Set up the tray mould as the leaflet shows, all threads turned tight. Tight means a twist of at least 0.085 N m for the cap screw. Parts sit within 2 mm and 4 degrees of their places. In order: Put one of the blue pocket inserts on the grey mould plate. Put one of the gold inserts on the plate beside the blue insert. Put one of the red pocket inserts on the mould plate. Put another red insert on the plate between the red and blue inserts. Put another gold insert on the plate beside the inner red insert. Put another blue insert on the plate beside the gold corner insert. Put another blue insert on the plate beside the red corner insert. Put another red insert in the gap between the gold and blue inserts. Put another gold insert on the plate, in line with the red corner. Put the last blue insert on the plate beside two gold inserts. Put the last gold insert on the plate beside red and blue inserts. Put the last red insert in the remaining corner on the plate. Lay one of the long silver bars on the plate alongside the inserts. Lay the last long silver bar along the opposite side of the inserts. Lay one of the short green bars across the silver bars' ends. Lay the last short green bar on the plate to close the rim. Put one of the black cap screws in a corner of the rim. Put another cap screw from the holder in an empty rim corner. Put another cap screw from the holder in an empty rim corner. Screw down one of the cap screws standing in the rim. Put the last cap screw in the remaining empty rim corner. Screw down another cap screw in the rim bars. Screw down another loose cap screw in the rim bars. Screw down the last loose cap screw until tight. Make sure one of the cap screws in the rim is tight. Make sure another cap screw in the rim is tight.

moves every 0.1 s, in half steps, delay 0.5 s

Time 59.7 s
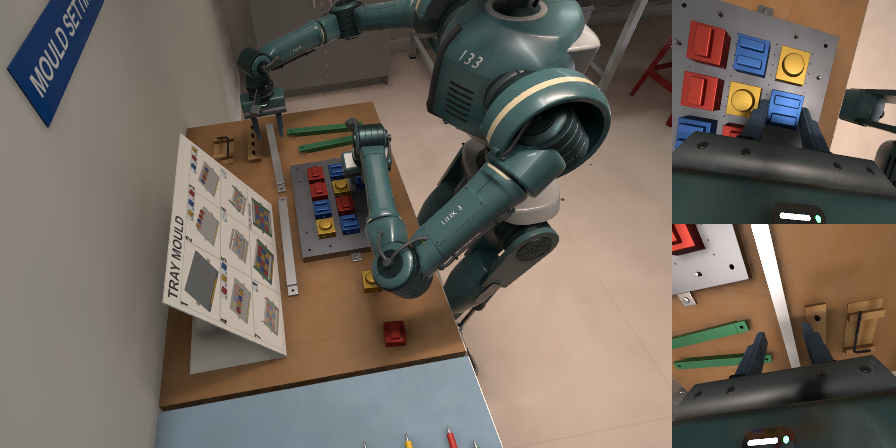C549 R441686497499600499402499479050e498633548 L503693457493591540599500516042e517656361

L502506501
L502508501
L500508500
L500506500
L501506498
L501512498
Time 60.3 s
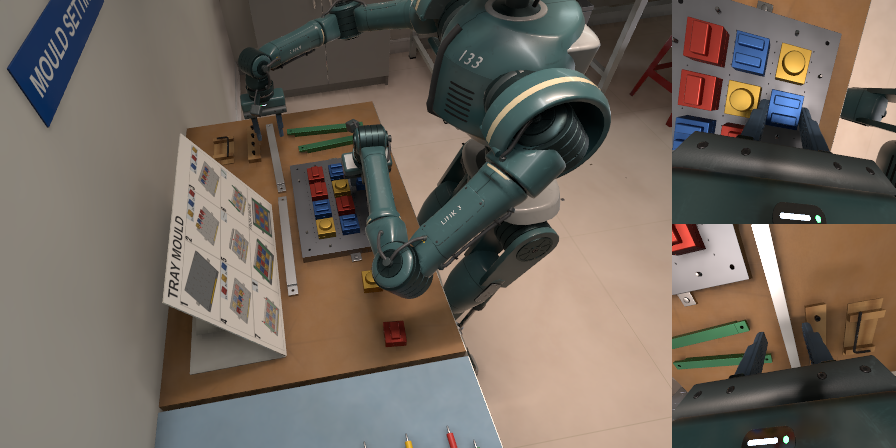C549 R441686497499600499402499479050e498633548 L503694457493592539599500516042e517656362

L500514500
L500512500
hold
hold
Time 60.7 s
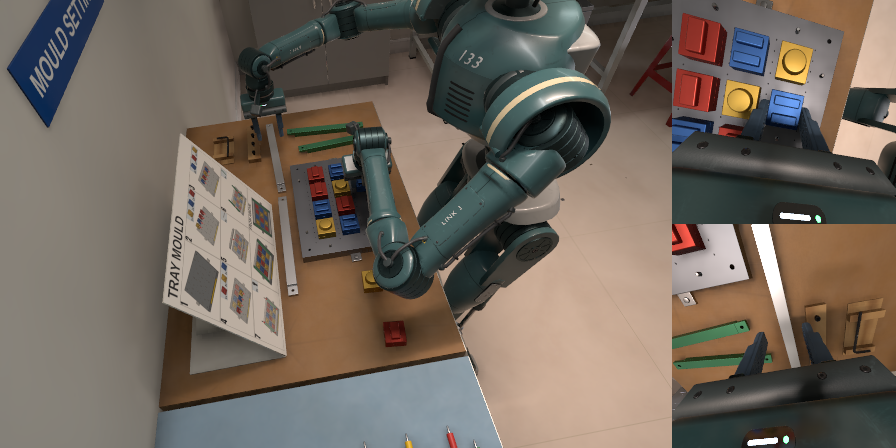C549 R441686497499600499402499479050e498633548 L503696457493592539599500516042e518657362

L500500500
hold
hold
hold
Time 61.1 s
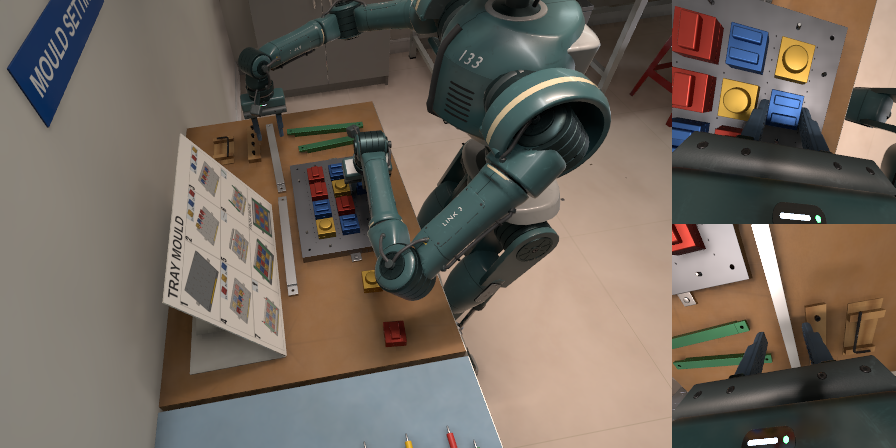C549 R441686497499600499402499479050e498633548 L503698457493592539599500516042e518657362

L500500500500500500510
L500500500500500500504
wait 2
L500492500
L500472500
L500456487497502500500
L501454457491502498500
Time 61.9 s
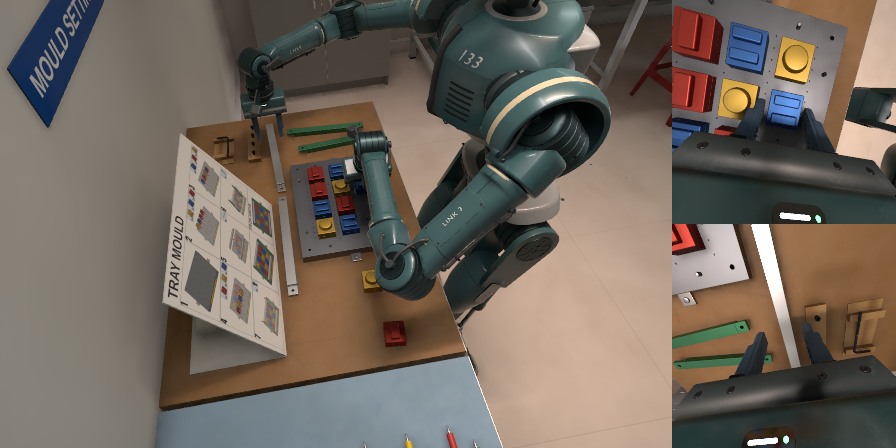C549 R441686497499600499402499479050e498633548 L503698457493592539599500516046e518657362

L500462426485502496500
L503480400483504496500
L506498387481506498500
L505506384481504498500
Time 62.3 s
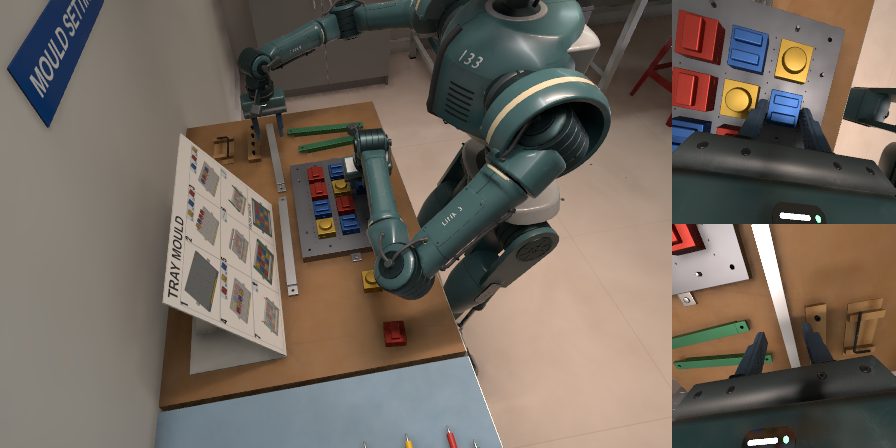C549 R441686497499600499402499479050e498633548 L503694457493592539599500516046e517655361

L504508383480504497500
L502508382480504497500
L503508387480504497500
L505508388480504497500
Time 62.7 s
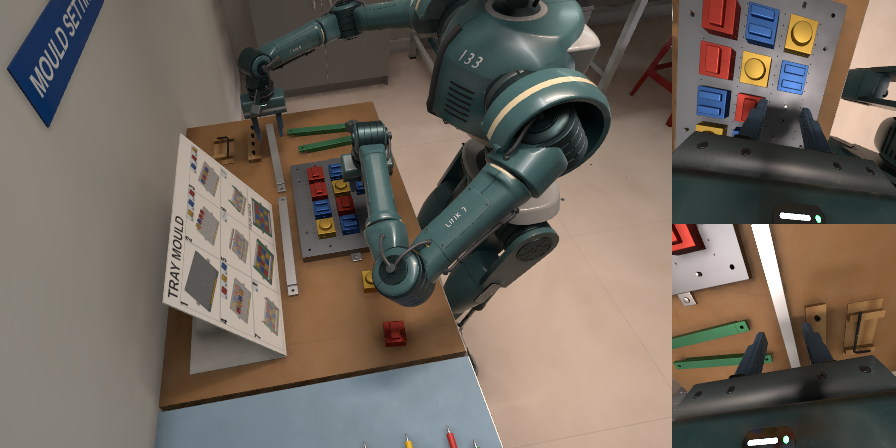C549 R441686497499600499402499479050e498633548 L504687439496596529599500514046e519647348

L504508398481504498500
L503508413486504499500
L501510434488504498500
L501512457492502501500
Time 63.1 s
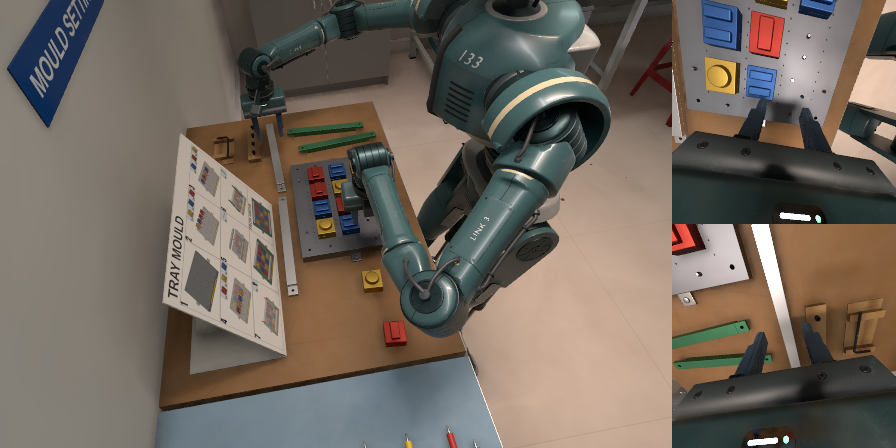C549 R441686497499600499402499479050e498633548 L505689413498599515599500511046e530640332

L500512474494500501500
L500510490
hold
L499502502
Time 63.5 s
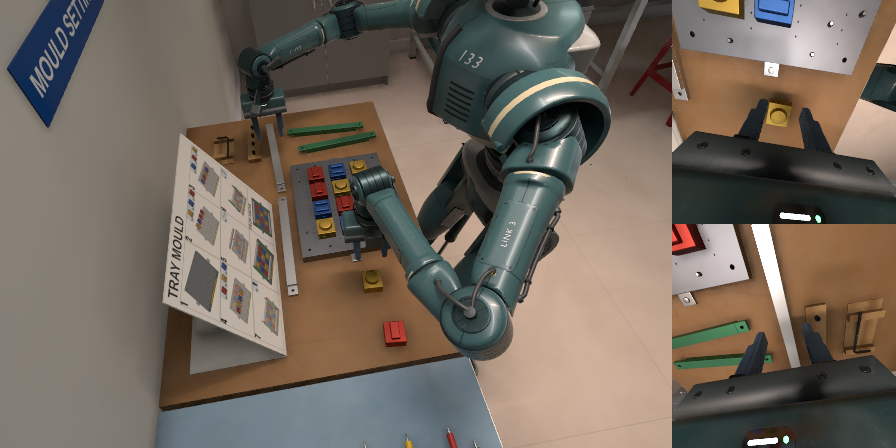C549 R441686497499600499402499479050e498633548 L505691390500600502600500507046e540634323

hold
hold
L502516501500498500510
L502534501
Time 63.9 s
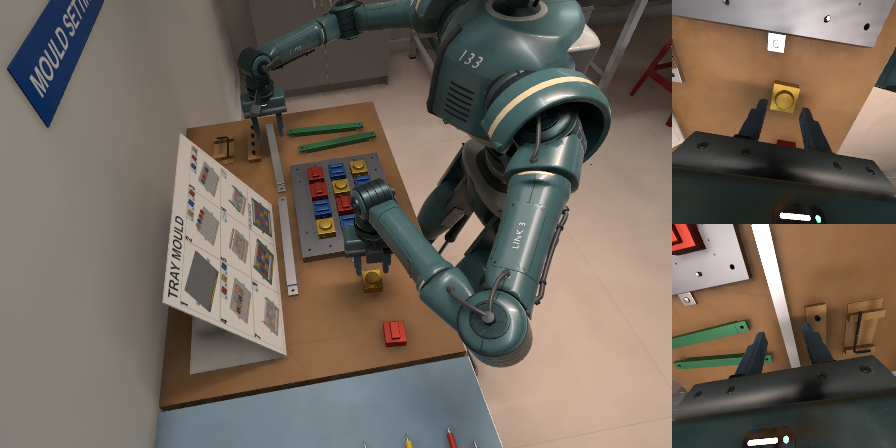C549 R441686497499600499402499479050e498633548 L505693387500600499600500507046e542634322

L500540500500498500500
L500540500
L500532500
L501522498
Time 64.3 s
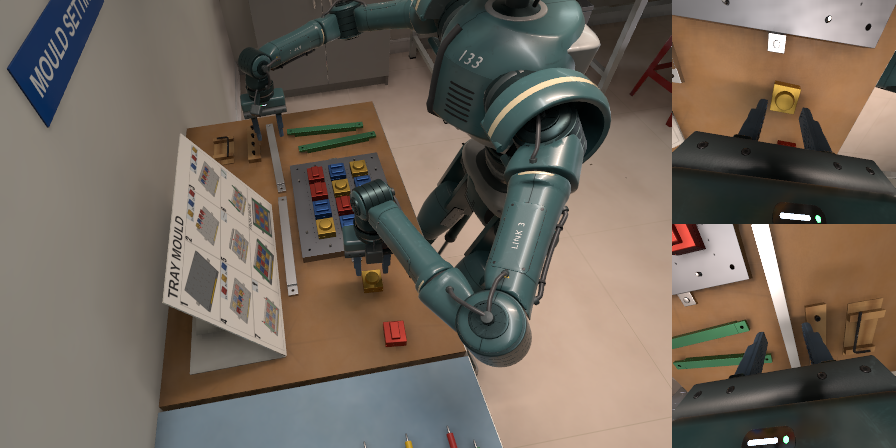C549 R441686497499600499402499479050e498633548 L505694387500600499600500508051e542634322

L501512498
hold
hold
L500500500500500500460
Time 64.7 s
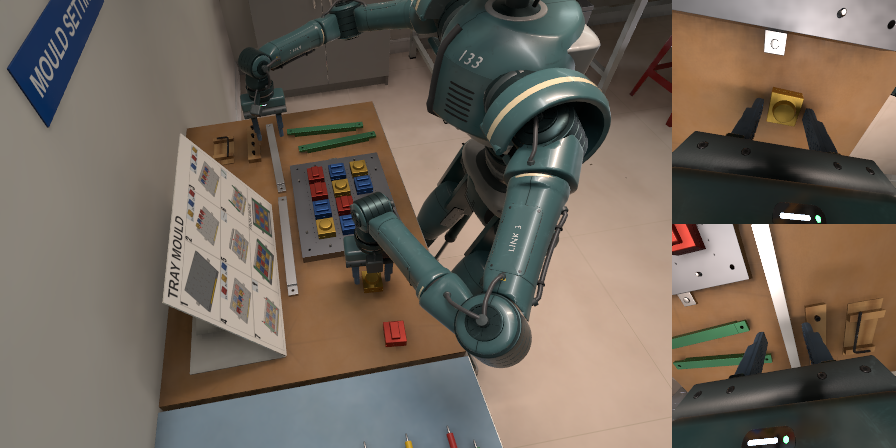C549 R441686497499600499402499479050e498633548 L505703387500600499600500509056e543637323

L500500500500500500460
L500500500500500500460
L500500500500500500460
L500500500500500500490
L500500500500500500490
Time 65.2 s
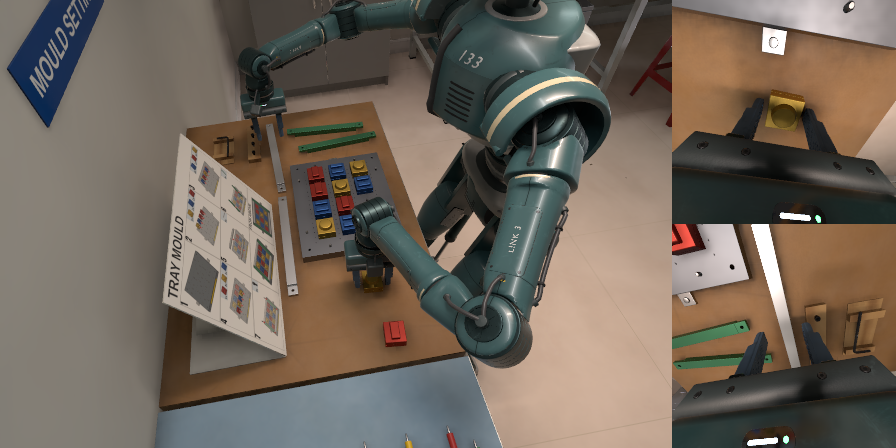C549 R441686497499600499402499479050e498633548 L505704387500600499600500509056e543638323

L500496500500500500490
L500480500
L499458502
L498440512503498500500
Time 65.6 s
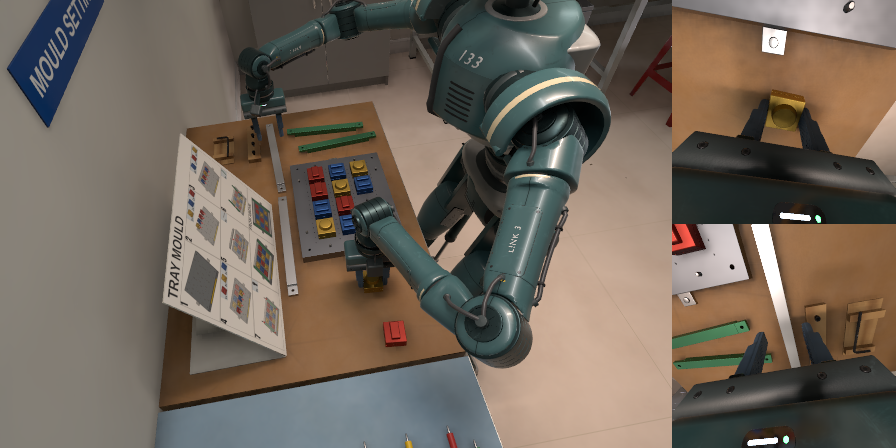C549 R441686497499600499402499479050e498633548 L505704387500600499600500509041e543638323

L499432527501496498500
L499440558e444498529
L499460588500498500500e420512552
L499480604500496500500
L500494605500496500500
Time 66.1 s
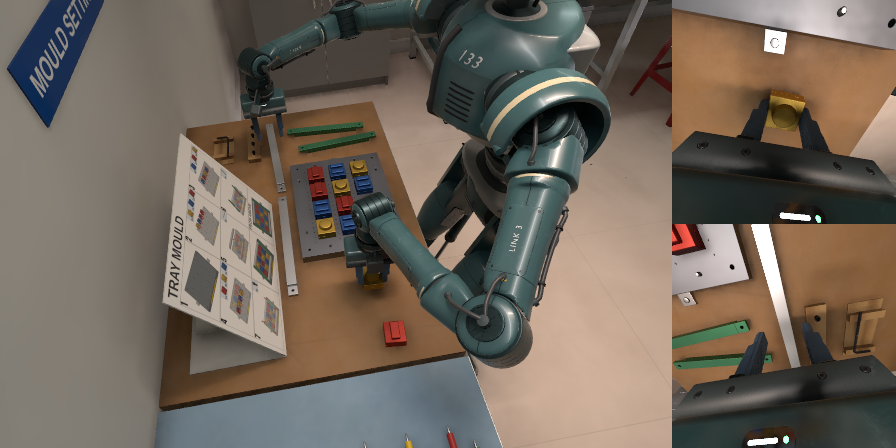C549 R441686497499600499402499479050e498633548 L505698388500600500600500509041e542635323

L501498608500496500500
L499500607502496501500
L499502601502496501500
L500506592500496500500e454506586
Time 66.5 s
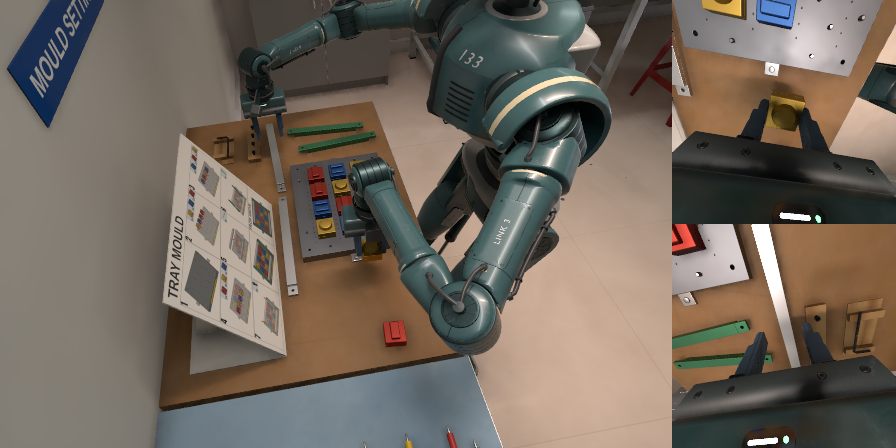C549 R441687497499600499402499479050e498633548 L505687402500600500599500511041e527638333

L500512580e461492571
L499518558502498501500e476496553
L501524531
L500526510
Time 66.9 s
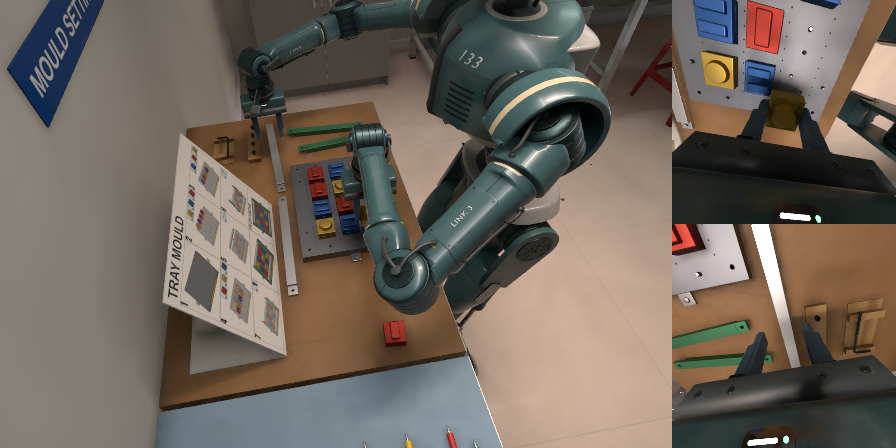C549 R441686497499600499402499479050e498633548 L505687426500600500599500514041e513644355

L500518500
L500510500
R500500500
hold
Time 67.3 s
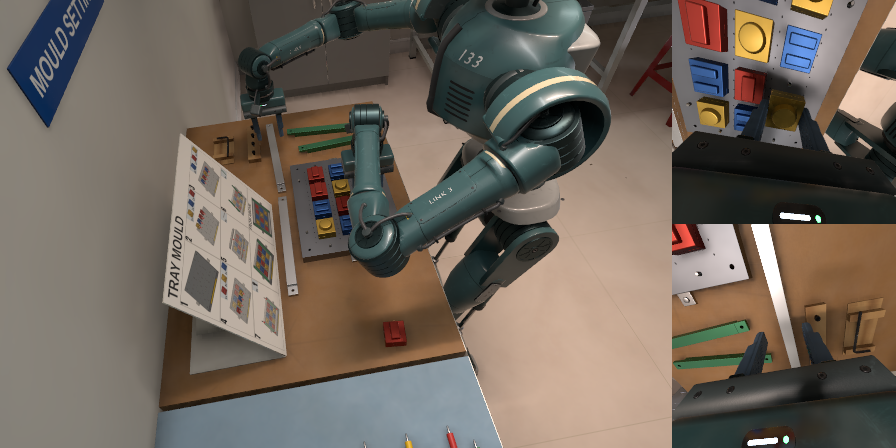C549 R441687497499600499402499479050e498633548 L505690441499600499599501516041e507644367

hold
hold
hold
L501504498
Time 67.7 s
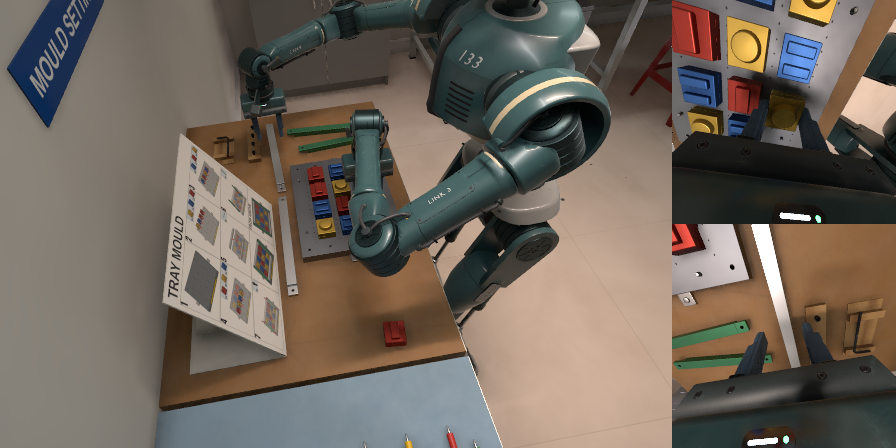C549 R441686497499600499402499479050e498633548 L505694442499600500599501517041e508645367

L504508498
L503510500
L500508500
L500506500
L500506500
L500508500
L500508500
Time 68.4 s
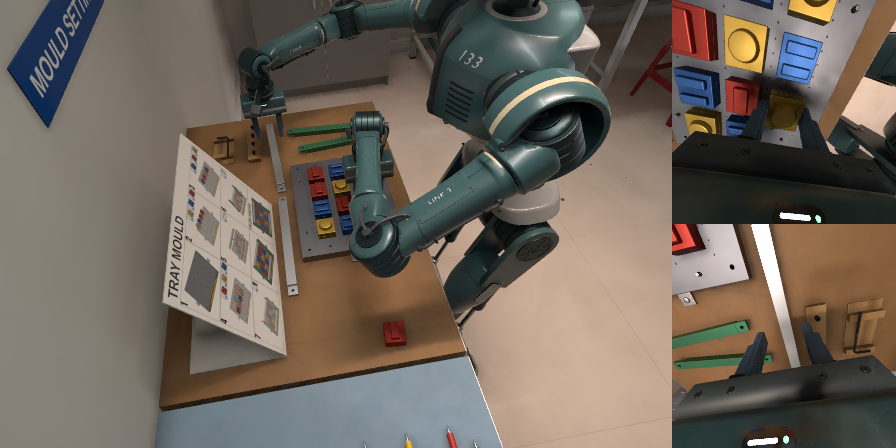C549 R441686497499600499402499479050e498633548 L506695441499600500599501516041e508646367

L500510500
L500512500
hold
hold
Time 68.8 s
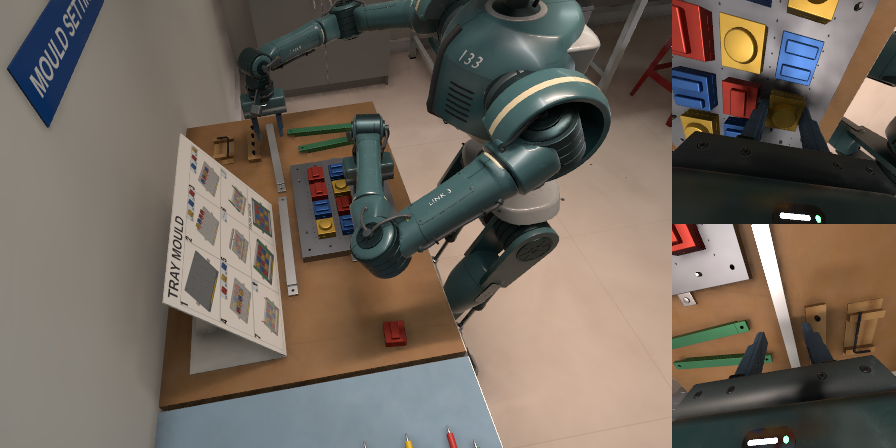C549 R441686497499600499402499479050e498633548 L506697441499600500599501516041e508646367

R500500500500500500487 L500502500500500500510
L500502500500500500504
hold
hold
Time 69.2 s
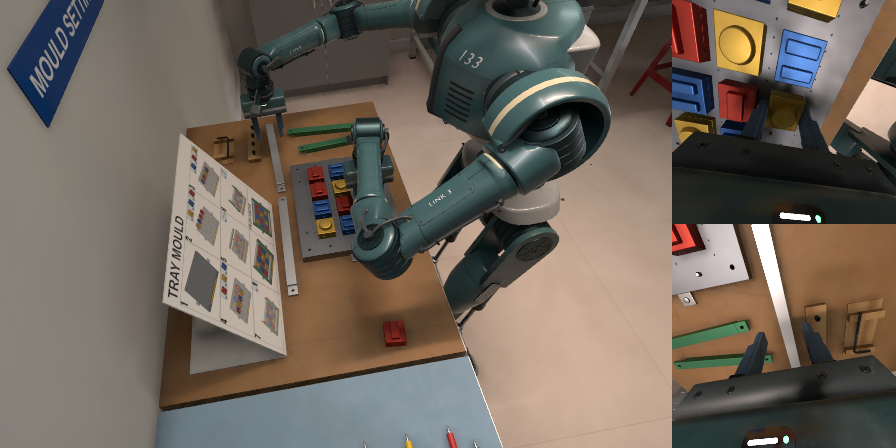C549 R441686496499600499402499479050e498633548 L506699441499600500599501516041e509647367

R500504500 L500496500
R500524500 L500478500
R502548501 L499460494
R502562501 L503452474
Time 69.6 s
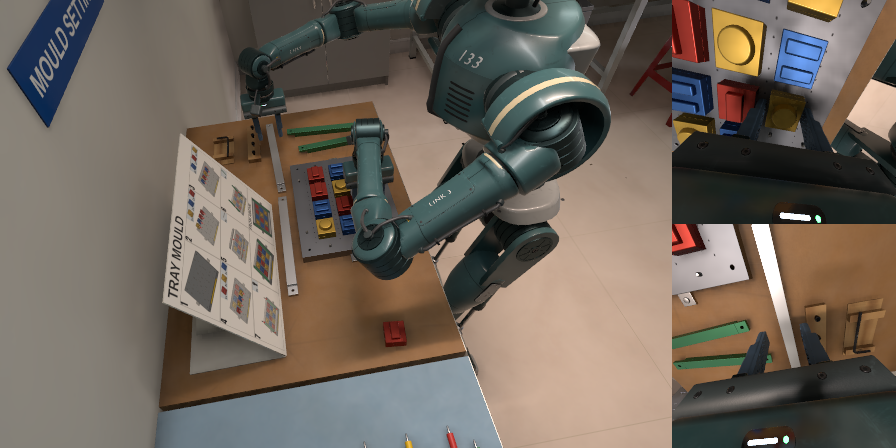C549 R441686496499600499402499479037e498633548 L506699441500600500599501516045e509647367

R500566500 L507454447500502500500
R501554498 L509470418500504500500
R502538501 L511490399498504499500
R500518500 L512500395498504499500
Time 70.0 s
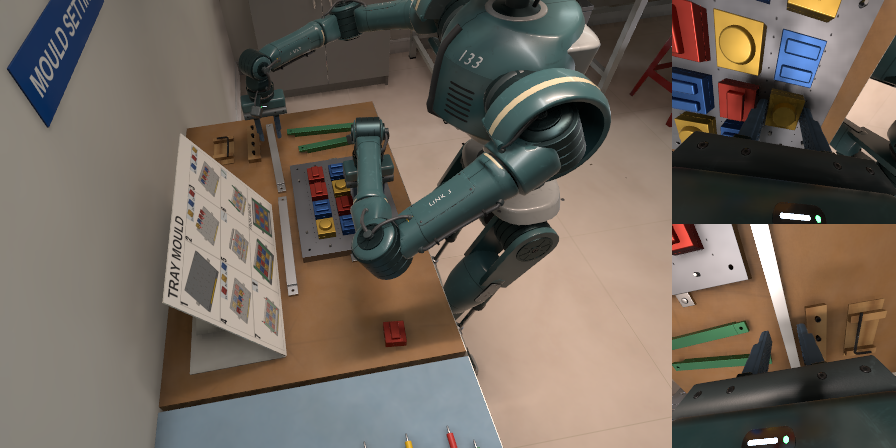C549 R441690496499600499402499479037e498635547 L506696441499600500599501516045e508645366

L512504395500504500500
L514504393500504500500
L512504395498504499500
L512506392498504499500
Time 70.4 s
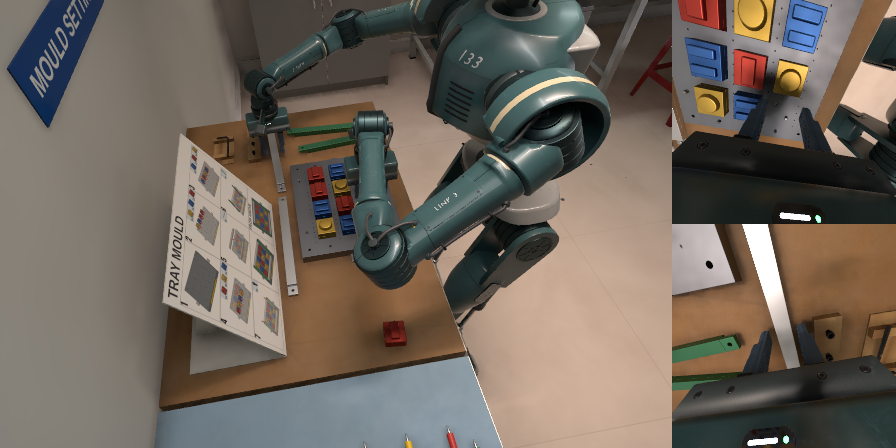C549 R441703496499600499402499479037e499639546 L507688427499600500599501515045e513640350

L512506392500504500500
L512504395500504500500
L512504395498504499500
L510506401498504499500
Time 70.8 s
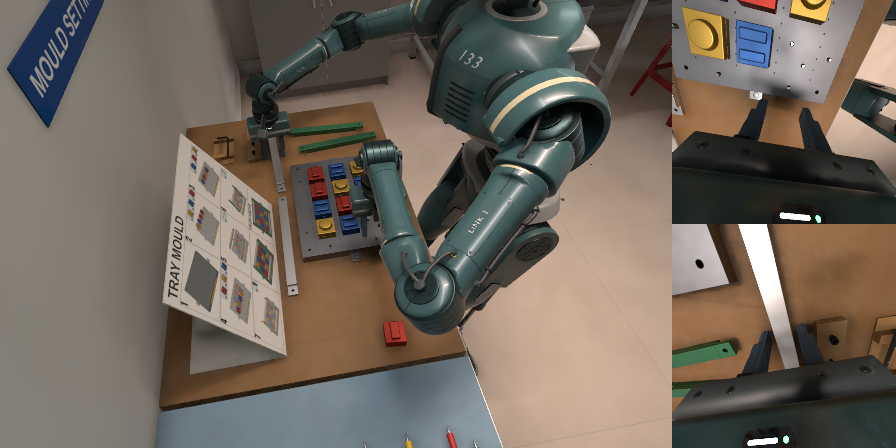C549 R441704496499600499402499479037e499639545 L510689401500600500599500511045e531634329

L510506403
L509506418500502500500
L507506437500504500500
L505510455
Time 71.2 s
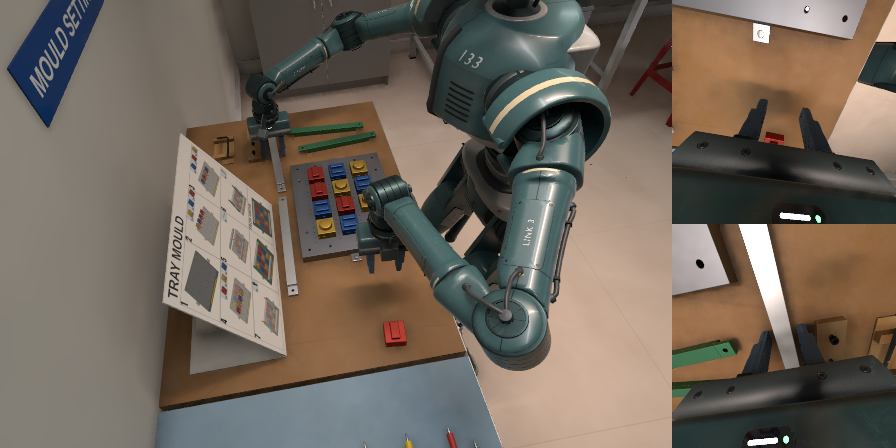C549 R441704496499600499402499479037e499639545 L513690378500600500600500508045e554624315

L503512474
L502510488
L500506497
L500504500
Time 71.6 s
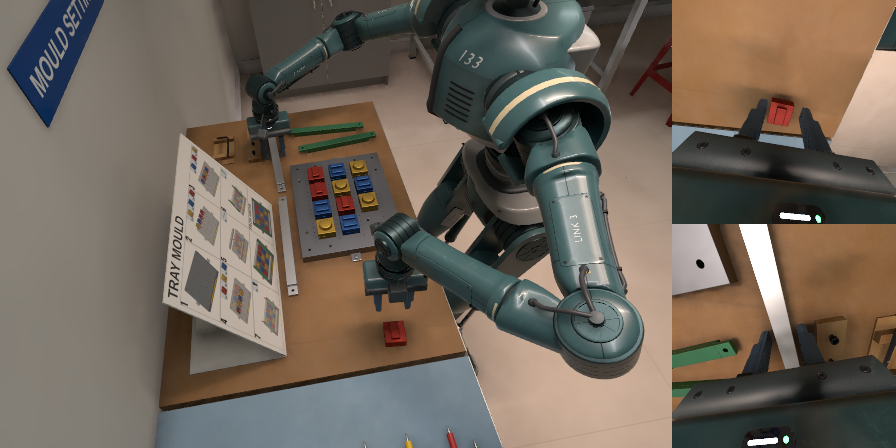C549 R441704496499600499402499479037e499639545 L515691359500600501600500506045e570617312

hold
hold
hold
L500516500500500500511
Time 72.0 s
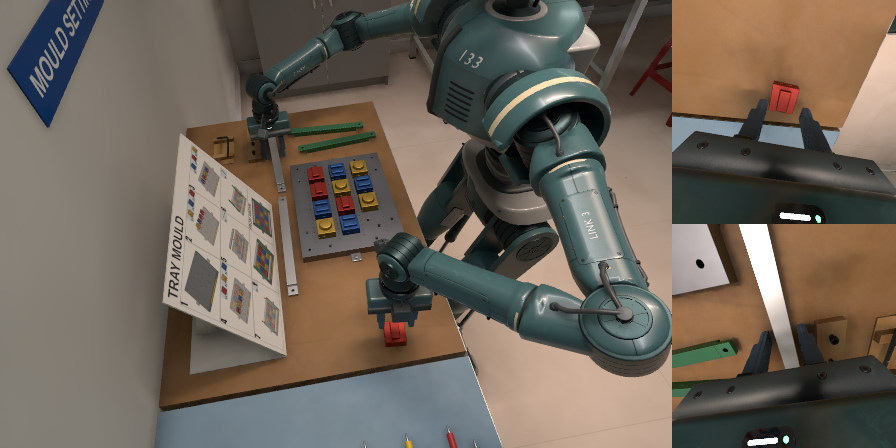C549 R441704496499600499402499479037e499639545 L515693356500600501600500506045e572616312

L498532499
L498538499
L500538500499498502500
L502532501
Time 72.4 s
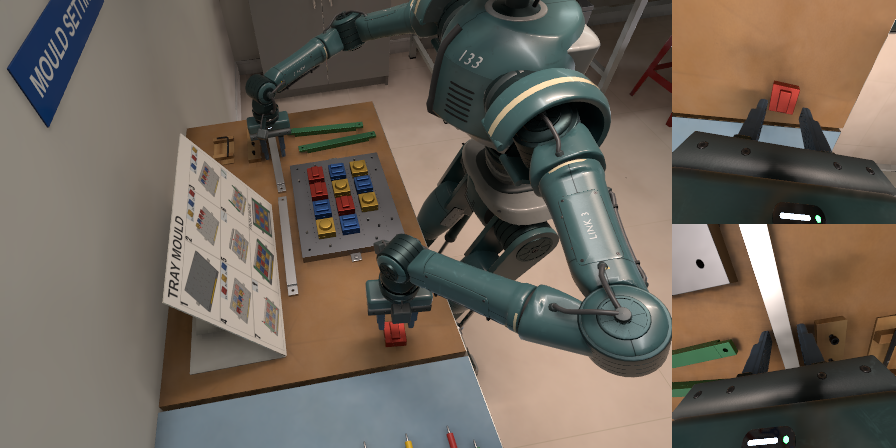C549 R441704496499600499402499479037e499639545 L515693356500600500600500506045e572616312

L500522500
L498510499
hold
hold
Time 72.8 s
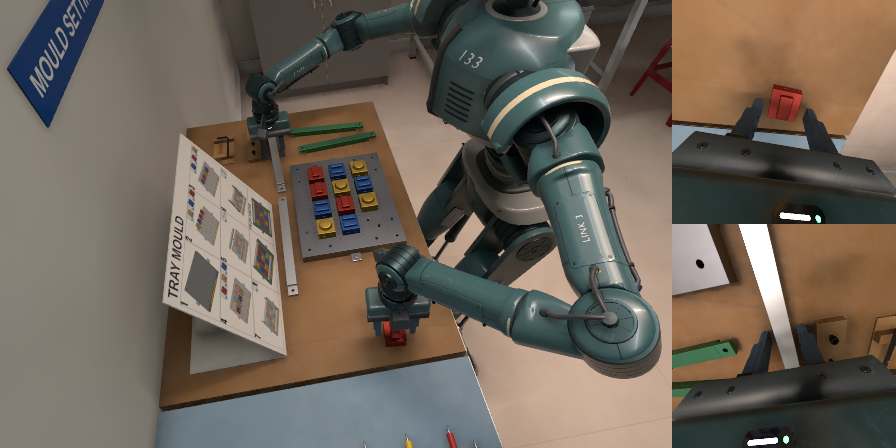C549 R441704496499600499402499479037e499639545 L515701356500600500600500506056e570619312

R500500500502500501464 L500500500500500500460
L500500500500500500460
R500500500500500500500 L500500500500500500460
L500500500500500500460
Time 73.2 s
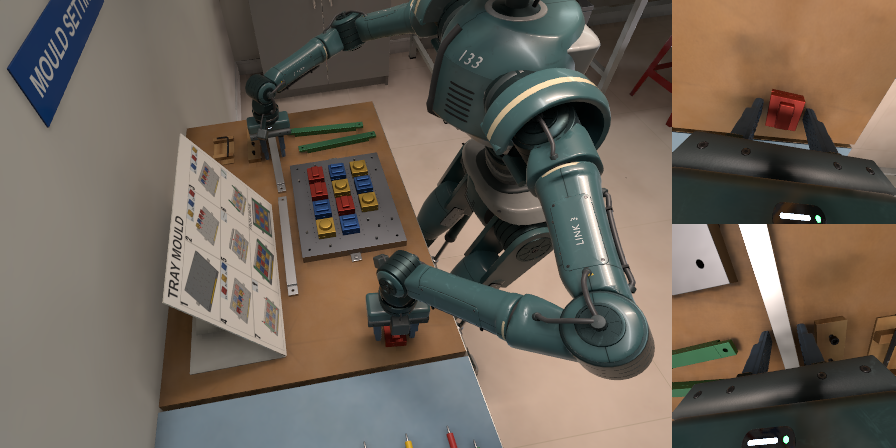C549 R441704496499600499402499479037e499639545 L515704356500600500600500506056e569620312

L500500500500500500490
L500500500500500500490
R500496500 L500496500500500500490
R500480500 L500480500
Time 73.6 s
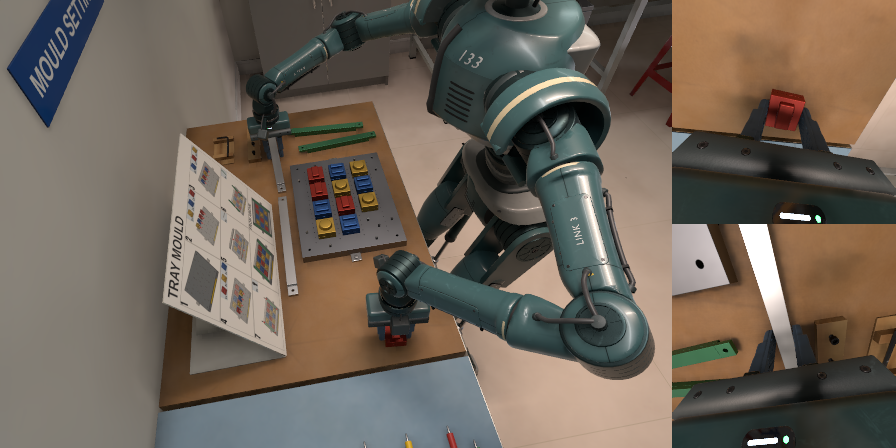C549 R441704496498600500402498478022e499639545 L515704356500600500600500506042e569620312

R501458496 L499460504
R510444477 L498448524
R519442454500502500500 L496446550501498498500
R530454427 L490458577500496500500e443514508
R538472410500502500500 L490474597500496500500
R540484404500502500500 L489486604500496500500
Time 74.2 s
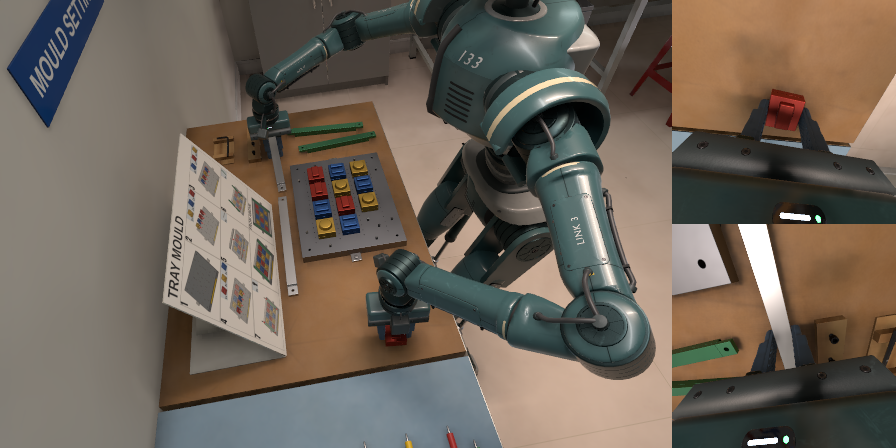C549 R441702496499600500402499479022e499638546 L515701356500600500600500507042e570619312

R542488403500502500500 L490492605501496498500
R544488400 L491492608500496500500
R542488403500502500500 L489492607500496500500
R541492407 L489492607500496500500
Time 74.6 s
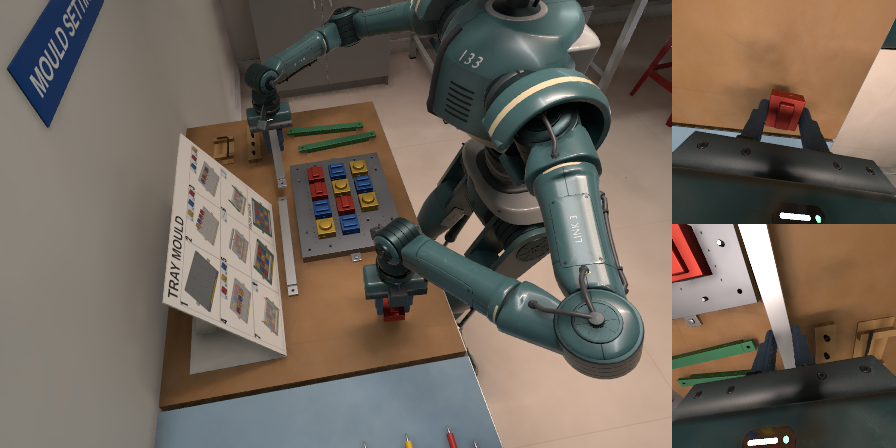C549 R447691484498600500402498480022e495637541 L514691369500600500600500508042e559622314

R539496413497502500500 L489494607502494501500
R533504427 L490496602e417526585
R525514443500502500500 L492500596501496498500
R514522470 L493506579
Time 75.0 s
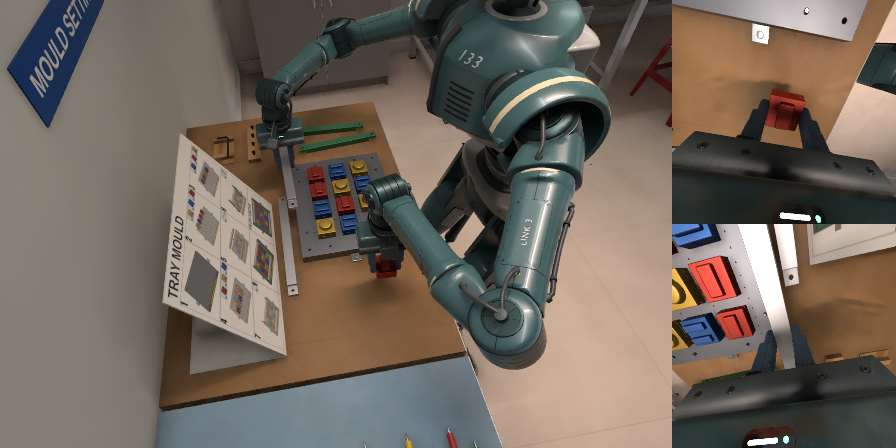C549 R457688463498600500402498481022e489639528 L512689392500600499599500511042e536632325

R505524491 L495516560
R500518500 L498524534502498501500
L500524510
R500502500 L500518500
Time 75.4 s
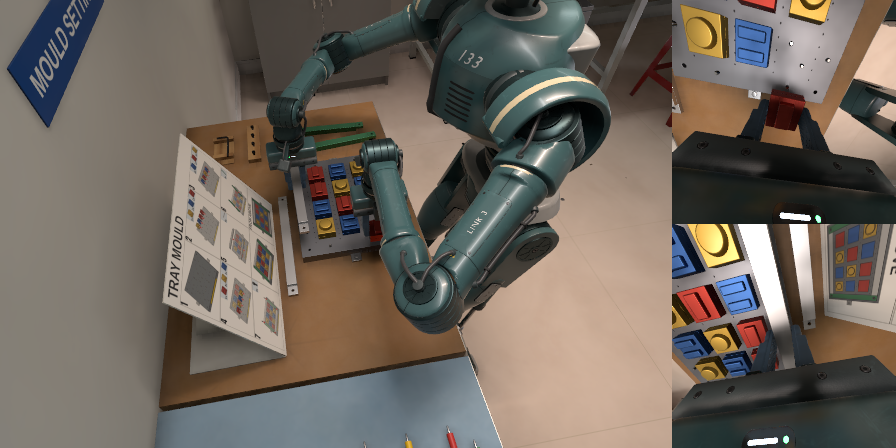C549 R465689444498600500401498483022e487642516 L509688418500600499599500515042e517639344

L498508499
L500502500
hold
hold
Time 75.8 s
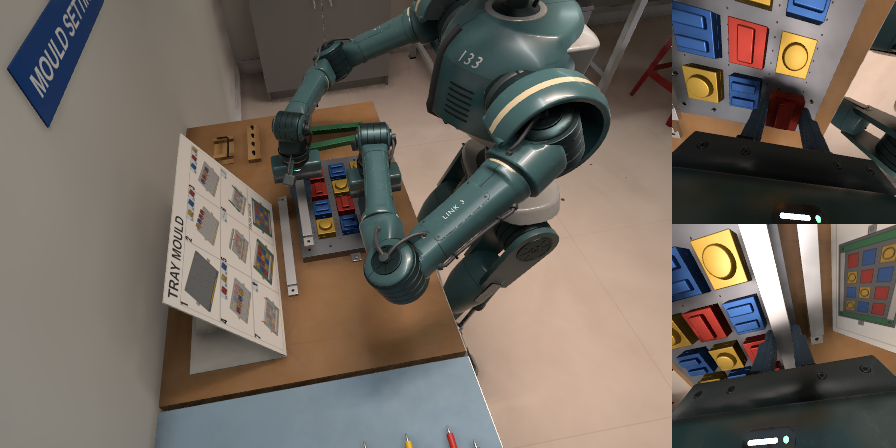C549 R465693442498600499401498484022e488644515 L508693426500600499599500516042e514643352

L500500500
hold
hold
hold
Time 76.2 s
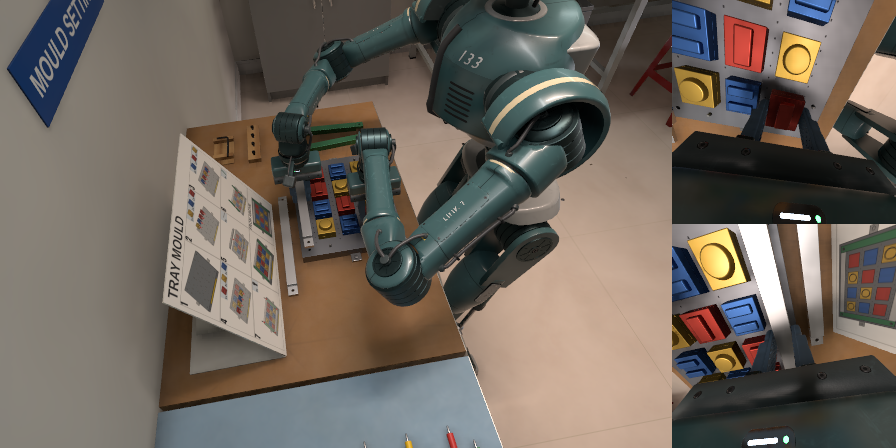C549 R465693442498600499401498483022e488644515 L508694426500600500599500516042e514643352

L500504500
L500506500499500502500
L500508500
L502508501
L502506501
L500506500
L501506498
L501508498
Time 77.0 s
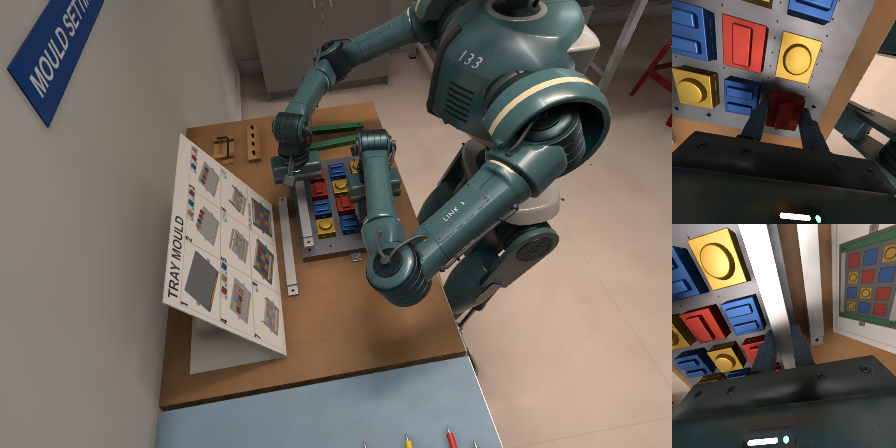C549 R465693442498600499401498483022e488644515 L508695426499600499599501516042e514644352

L500510500
L500512500
hold
L500504500
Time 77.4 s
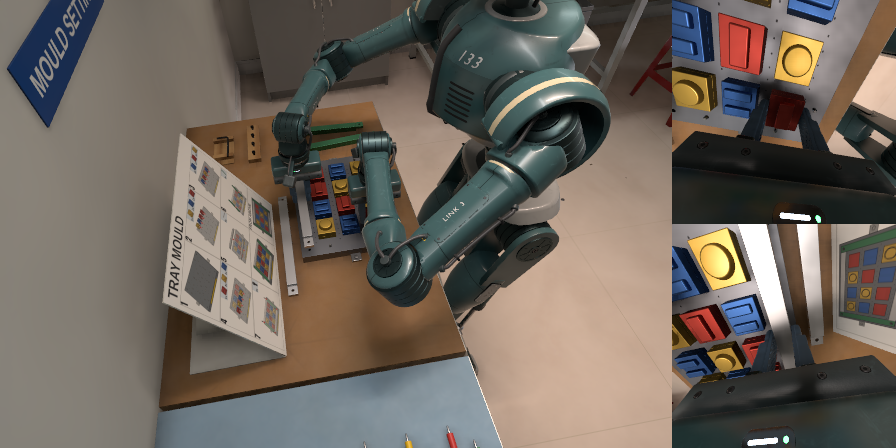C549 R465693442498600499401498483022e488644515 L508697426499600499599501516042e515645352

hold
hold
L500500500
hold
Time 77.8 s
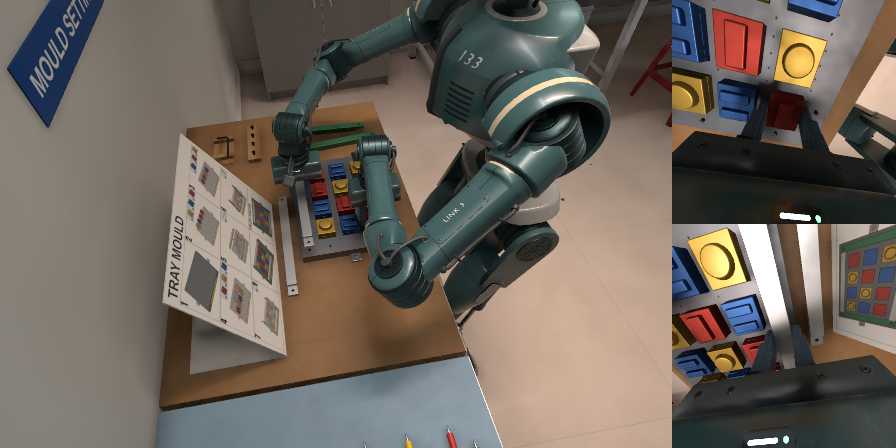C549 R465693442498600499401498483022e488644515 L508699426499600499599501516042e515645352

hold
hold
L500500500500500500510
L500500500500500500504
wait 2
R500500500 L500492500
R498506499498500499500 L500472500
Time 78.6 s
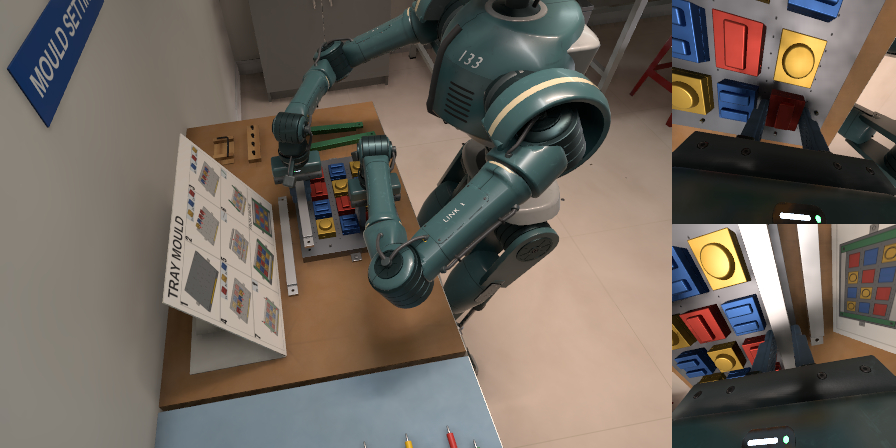C549 R465693442498600499401498483022e488644515 L508699426499600499599501516051e515645352

R500510497 L495452491
R501508498 L480446464
R500506500 L463450437
R500506500 L452466416
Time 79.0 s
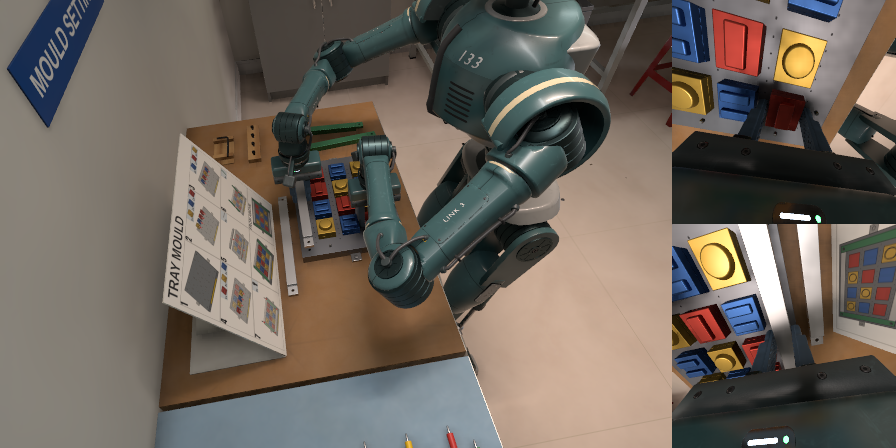C549 R465694442498600499401498483022e488644515 L508697426500600499599501516046e515645352

R500506500 L445478405
R500506500 L442486400
R500508500 L441488401
R499510502 L441488401
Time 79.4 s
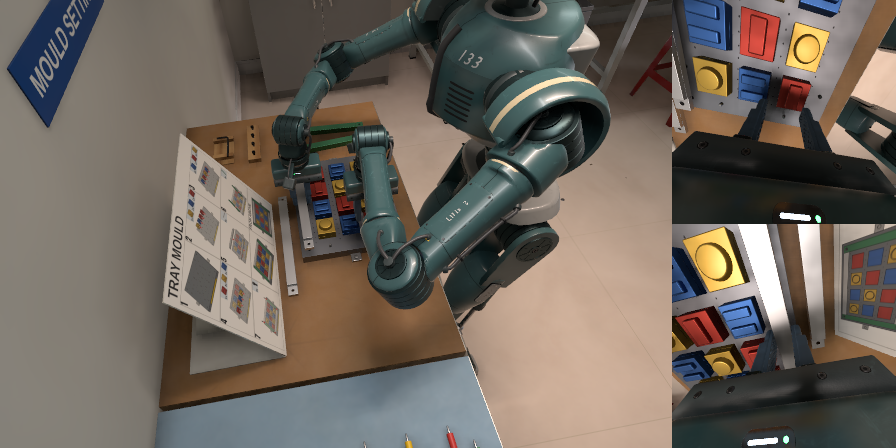C549 R465696442499600499401499483022e488645515 L504687419499600499599501516046e516638345

R497510500 L442488403
L445488402
R498502499 L445490405
L450492419
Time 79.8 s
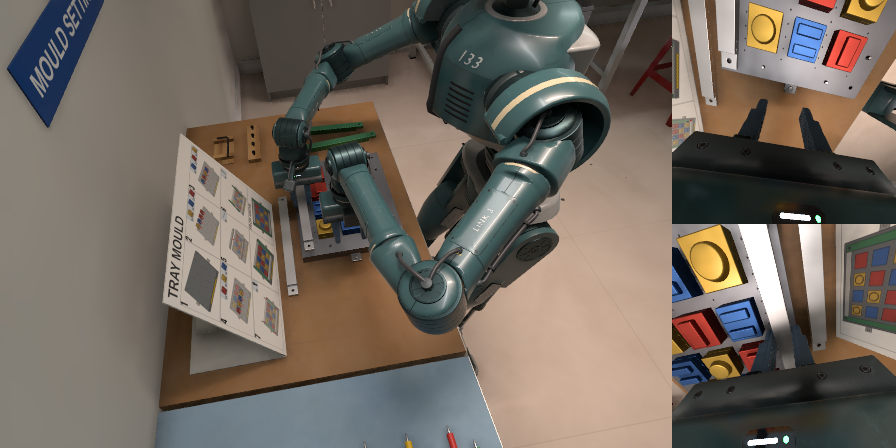C549 R465698442499600499401499484022e488645515 L491683397500600499599500516046e526630331

L460492432
L468494447
L477496464
L488498483
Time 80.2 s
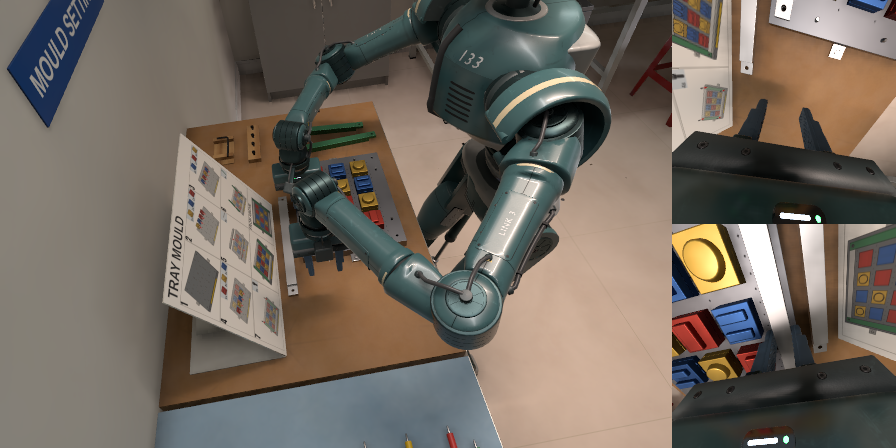C549 R465699442499600499401499484022e489646514 L478680376500600500599500516046e533626324

hold
L500500500
hold
R500498500500500500500
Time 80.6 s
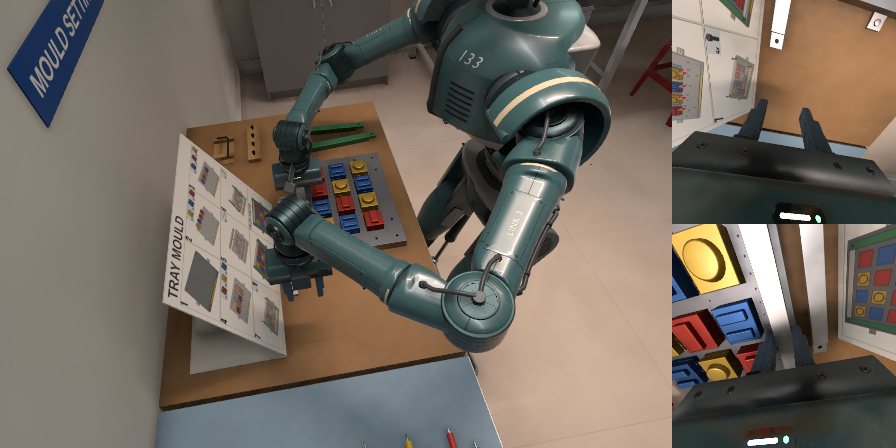C549 R465699442499600499401499484022e489646514 L471679364500600500599500516046e534624323

L500500500
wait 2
R500500500500500500510 L500500500500500500483
R500500500500500500504
hold
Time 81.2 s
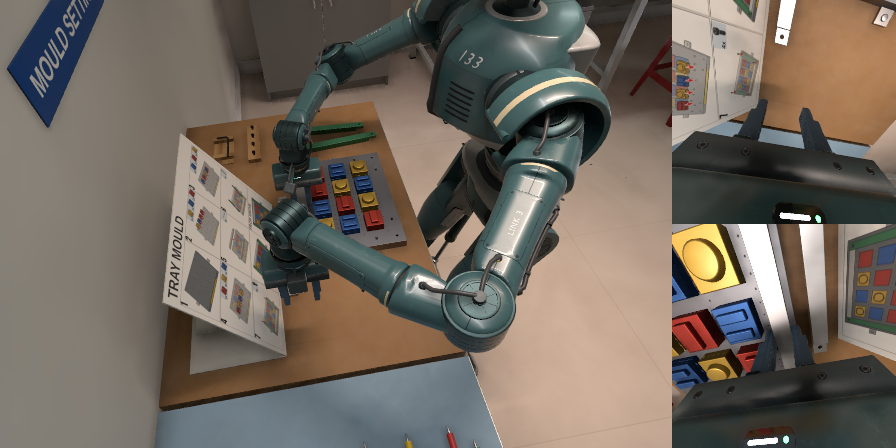C549 R465699442499600499401499484022e489646515 L471679363500600500599500516046e535624323

hold
R500496500 L499500504
R500476500 L494502521
R501456508500506500500 L488504541
R504450539500526500500 L483506560
